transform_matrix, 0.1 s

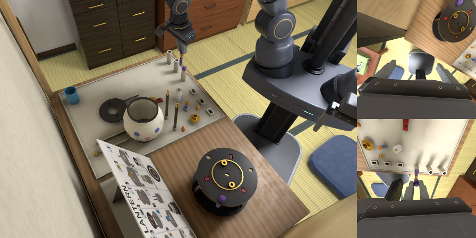R 243 -469 200, -20 5 -98, -26 -97 0, 14. L 430 117 339, 0 0 -100, 0 -100 0, 110. Base. Camera 954 -69 861, -51 -28 -81, -55 83 7
right matrix: 0.945 -0.257 -0.201 0.243 -0.252 -0.966 0.052 -0.469 -0.208 0.002 -0.978 0.200; gripper: 0.014
left matrix: 1.000 -0.001 -0.001 0.430 -0.001 -1.000 0.000 0.117 -0.001 0.000 -1.000 0.339; gripper: 0.110
base: 0.000 0.000 0.000

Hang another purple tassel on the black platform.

right matrix: 0.947 -0.249 -0.202 0.284 -0.244 -0.968 0.051 -0.428 -0.208 0.001 -0.978 0.205; gripper: 0.012
left matrix: 1.000 -0.001 0.000 0.430 -0.001 -1.000 -0.001 0.117 0.000 0.001 -1.000 0.339
